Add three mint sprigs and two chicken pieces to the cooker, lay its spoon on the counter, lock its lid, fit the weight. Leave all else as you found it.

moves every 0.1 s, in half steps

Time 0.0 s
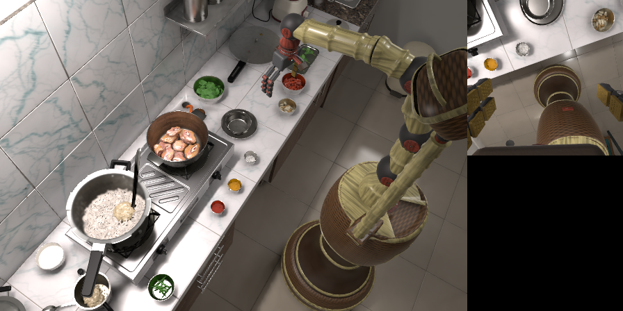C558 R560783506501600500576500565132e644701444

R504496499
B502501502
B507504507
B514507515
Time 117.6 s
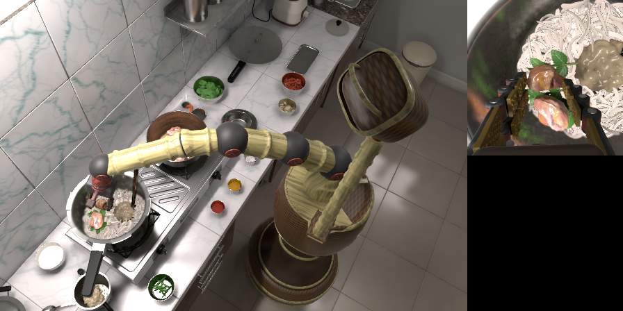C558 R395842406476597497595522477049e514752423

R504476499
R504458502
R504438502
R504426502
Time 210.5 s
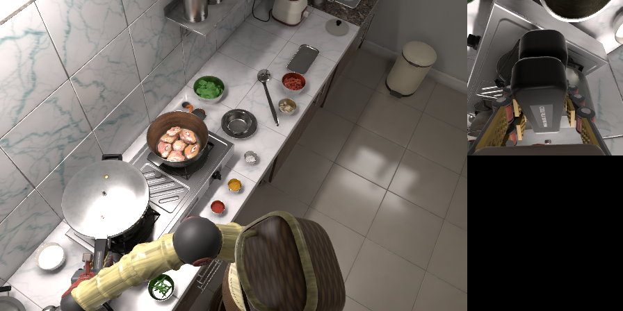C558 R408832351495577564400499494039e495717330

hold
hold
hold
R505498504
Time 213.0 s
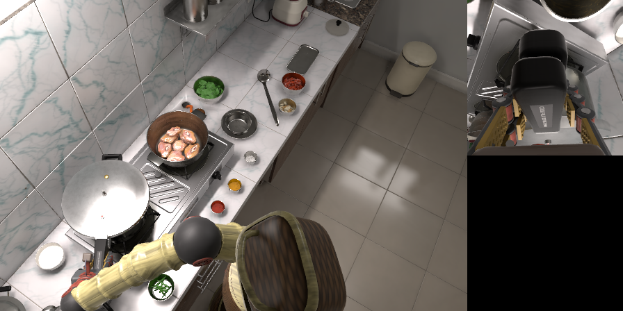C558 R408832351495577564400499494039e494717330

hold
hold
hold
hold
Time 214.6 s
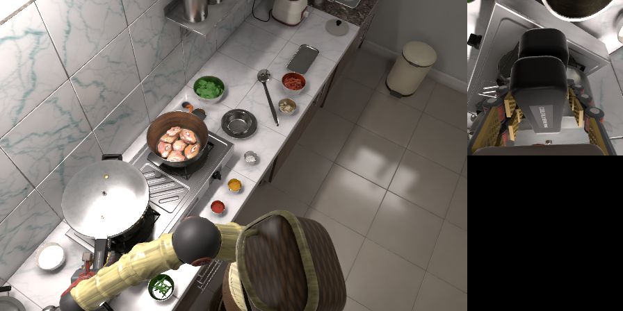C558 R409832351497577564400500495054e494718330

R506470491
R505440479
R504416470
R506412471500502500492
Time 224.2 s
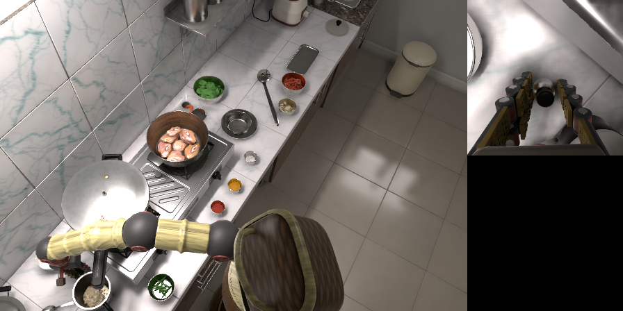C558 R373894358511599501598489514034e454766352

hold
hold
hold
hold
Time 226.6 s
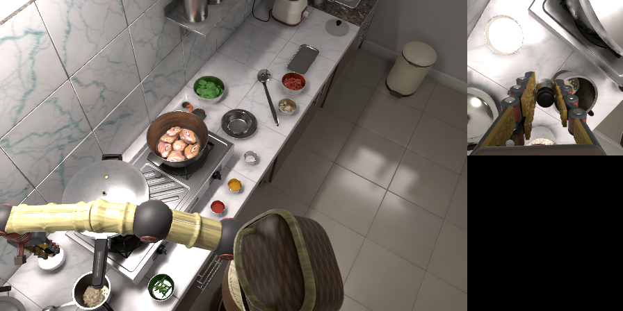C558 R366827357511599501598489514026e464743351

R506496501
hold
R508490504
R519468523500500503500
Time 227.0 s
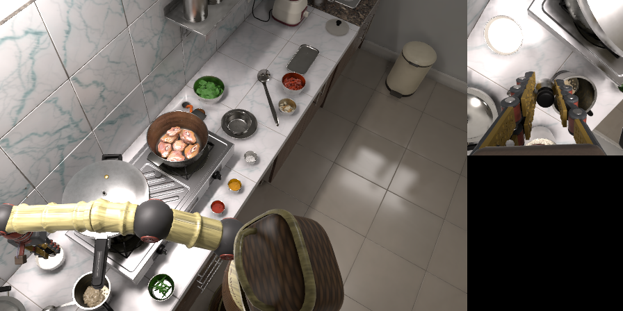C558 R367826357511599501598489514026e464742351

R533444543
R545426556498500504500
R551424564498500504500
R553426568499500506500
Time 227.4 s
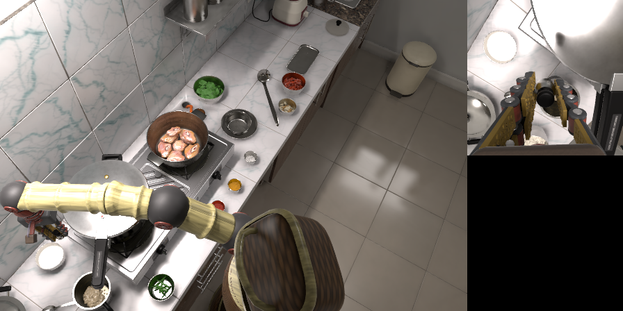C558 R376812369507600500599493514026e474731355

R553432571501500504500
R555438574
R558446579501502502500
R564460582500500503500
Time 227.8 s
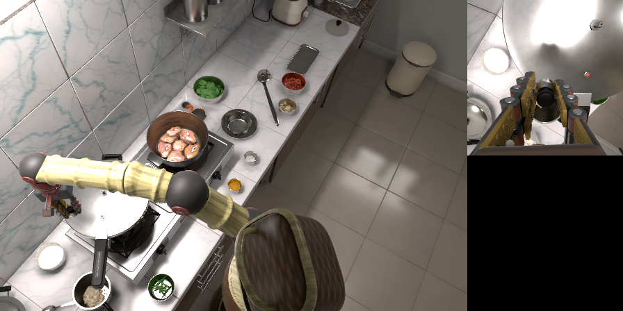C558 R388801385504600500599496513026e486721361

R566472586500500503500
R567480587501500504500
R565484584501500504500
R557484573500500503500
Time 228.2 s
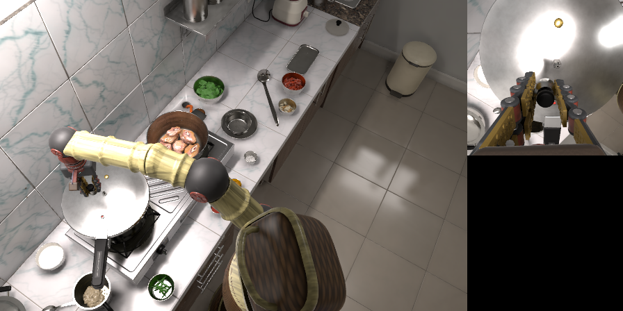C558 R401797403500600500599500514026e498714366

R544484555
R524490530
hold
hold
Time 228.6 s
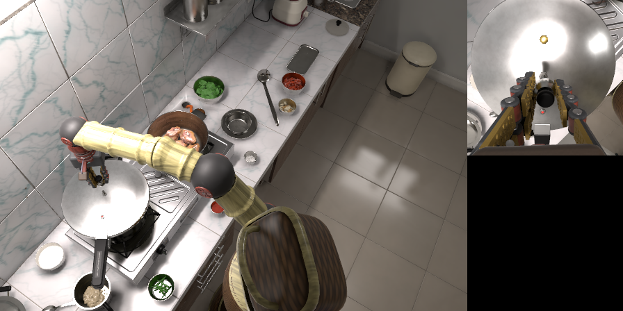C558 R405796408501600500599499514026e502713368

hold
hold
hold
R505494504
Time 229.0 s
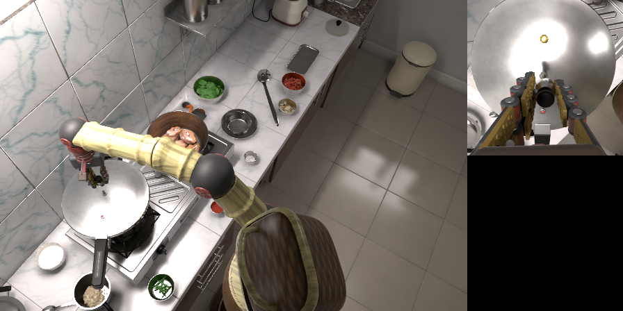C558 R405796408501600500599499514026e502713368

hold
hold
R504496499
hold
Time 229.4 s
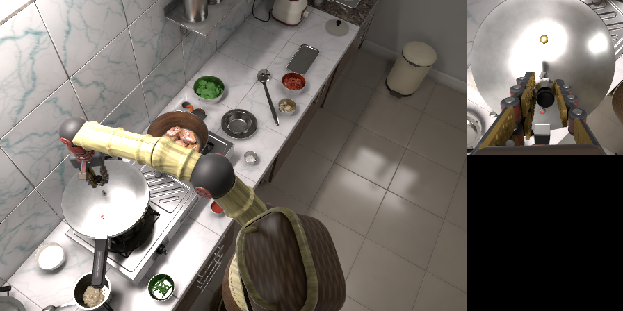C558 R405796408501600500599499514026e502713368

hold
hold
hold
hold
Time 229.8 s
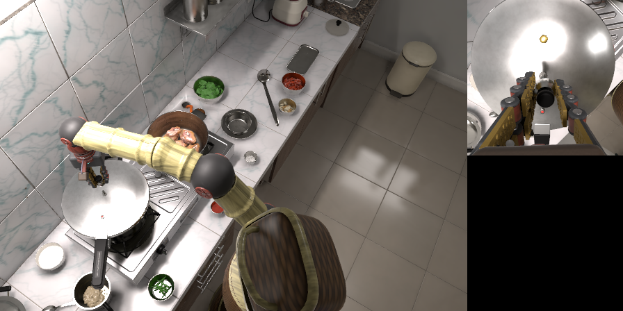C558 R405796408501600500599499514026e502712368

hold
R502518499501500502500
R500540493
R500546493
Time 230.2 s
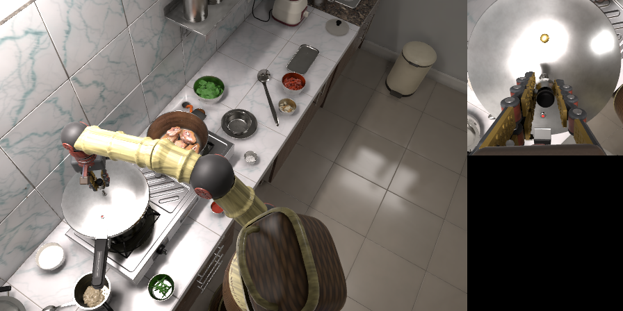C558 R405802407501600500599499514026e501713368

R499534496500500503500
R502524499
R504518499
R506514501
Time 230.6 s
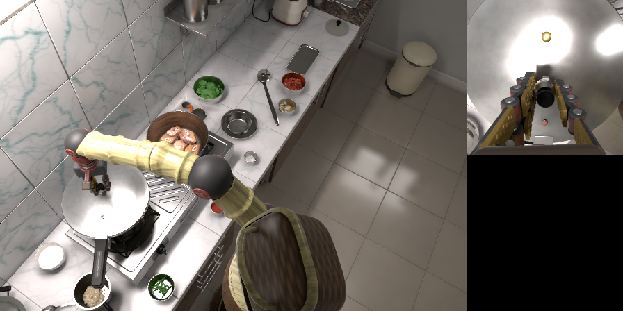C558 R405807406499600500599501514026e501714368

R503514500
hold
R503500500
hold
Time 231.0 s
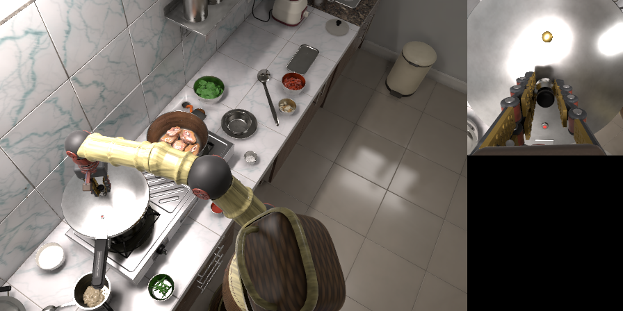C558 R404809406499600500599501514026e500714368

hold
hold
hold
hold
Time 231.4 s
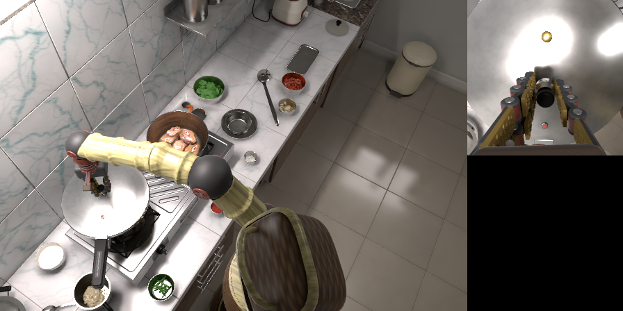C558 R405809406499600500599501514026e500714368

hold
hold
R504504502
R504512502
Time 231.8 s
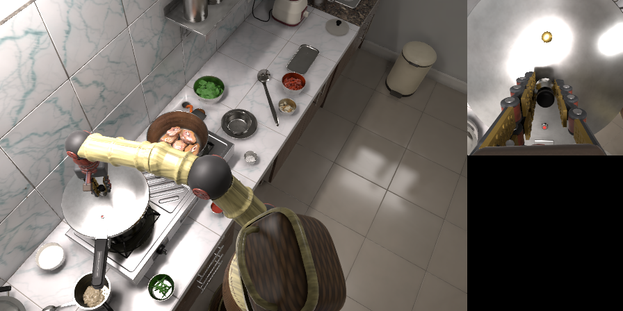C558 R405810406499600500599501514026e500714368

R504516502
R503514500
R504508499
R504504499
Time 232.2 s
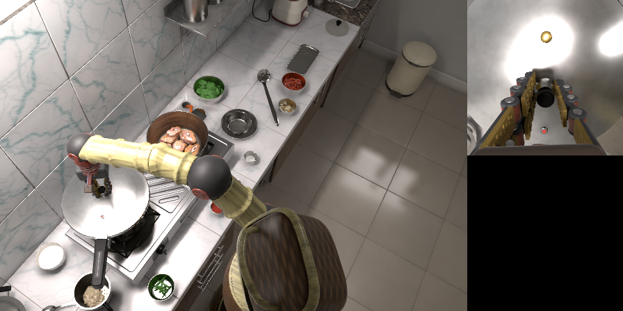C558 R405812406499600500599501514026e499715369

R501498502
R501492502
R503490500
Re490496503
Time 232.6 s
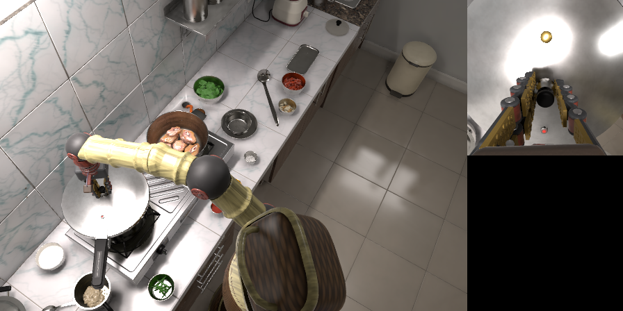C558 R405812406500600500599500514026e499715369

hold
hold
hold
hold
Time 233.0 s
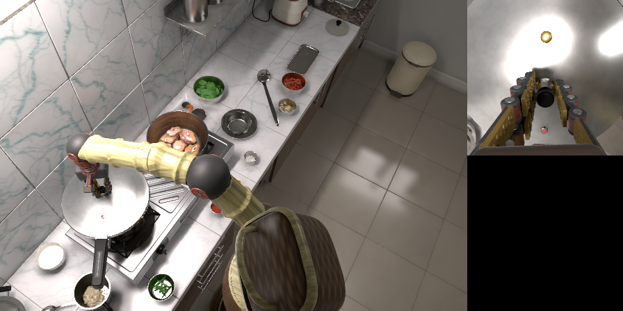C558 R405812406500600500599500514026e499714369

hold
hold
R504490502501500502524
hold
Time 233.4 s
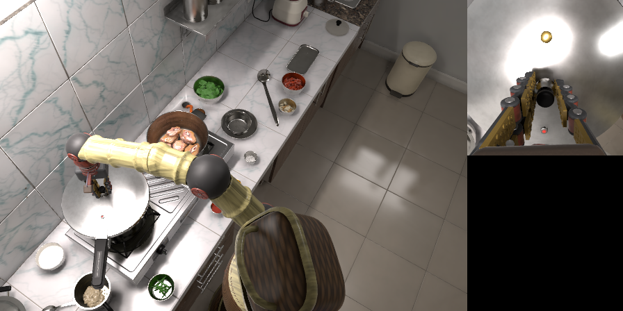C558 R405812406500600500599500514026e499714368

hold
hold
R503502500
hold
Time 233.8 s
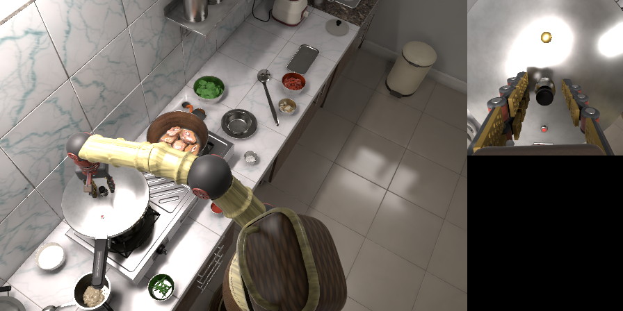C558 R405811406499600500599501514050e500714368

hold
hold
R506484501
R507454500
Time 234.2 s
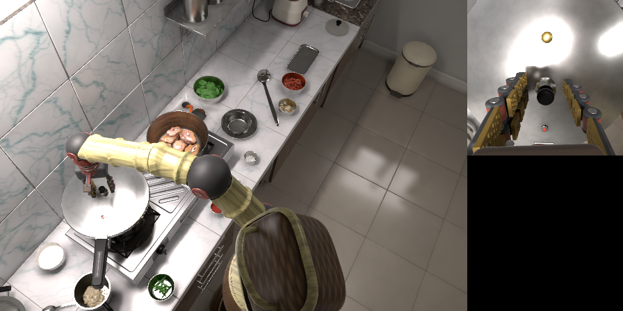C558 R405810406500600500599500514050e500714368

R512426496
R524414488
R538412481
R554412472
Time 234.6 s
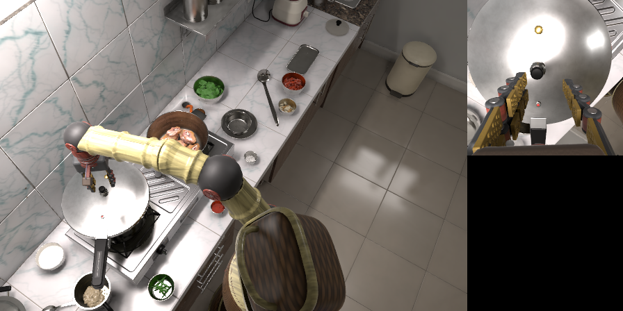C558 R410793403499600501599501514050e507709365

R560420467
R555432471
R541450478
R519476489
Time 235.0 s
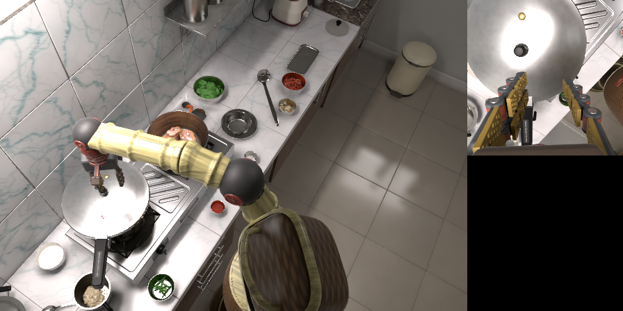C558 R420780397499600501599501513050e518703360

hold
hold
hold
hold
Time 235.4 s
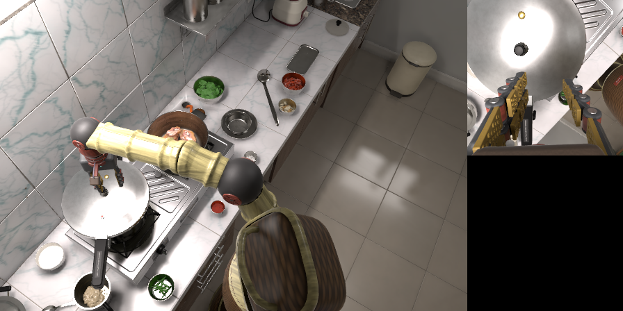C558 R419781397500600500599500514050e518703360

hold
R507494500
hold
hold
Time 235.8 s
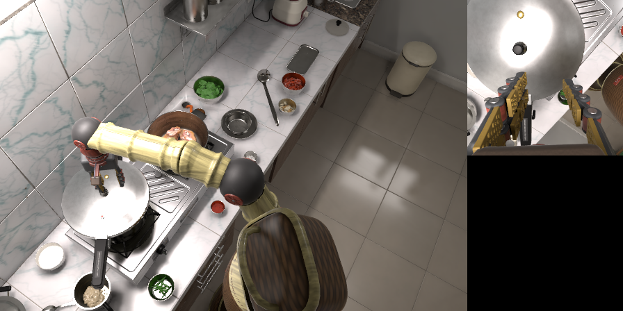C558 R420780397499600500599501514050e519703360

hold
hold
hold
hold
